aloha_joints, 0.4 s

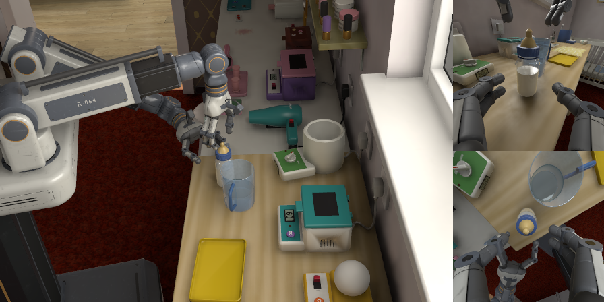R joints -4 95 87 0 -95 140, 554 -131 1022, -1 0 -100, -71 -70 0, 65, tips 0 -42 145, 12 41 146, -12 41 146. L joints -2 55 39 96 -62 -34, 526 -65 919, 40 -90 -18, -91 -40 -1, 78, tips 0 48 145, 12 -47 146, -12 -47 146. Torso joints 715. Camera 392 -1410 1930, 11 79 -60, 98 -19 -7
[-0.041, 0.968, 0.039, 1.682, -1.090, -0.598, 0.62, 0.000, 0.048, 0.145, 0.012, -0.047, 0.146, -0.012, -0.047, 0.146, -0.076, 1.654, 0.087, 0.002, -1.659, 2.441, 0.52, 0.000, -0.042, 0.145, 0.012, 0.041, 0.146, -0.012, 0.041, 0.146, 0.715]

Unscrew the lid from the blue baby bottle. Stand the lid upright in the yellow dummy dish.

[-0.062, 0.967, 0.045, 1.698, -1.076, -0.595, 0.62, 0.000, 0.048, 0.145, 0.012, -0.047, 0.146, -0.012, -0.047, 0.146, -0.076, 1.638, 0.088, 0.003, -1.644, 2.441, 0.52, 0.000, -0.042, 0.146, 0.012, 0.041, 0.146, -0.012, 0.041, 0.146, 0.715]
